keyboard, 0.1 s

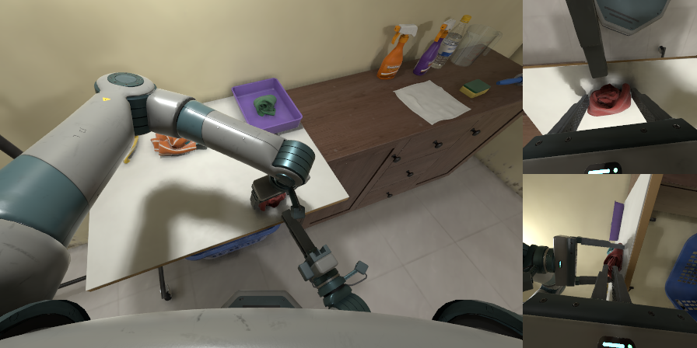R 70 580 252, -46 -1 89, 0 100 1, 10. L 29 600 321, -11 97 23, -90 0 -43, 100. Base. Head 0 56. Camera 1446, 0 83 56, 100 0 0

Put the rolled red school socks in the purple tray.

L> d1 x5
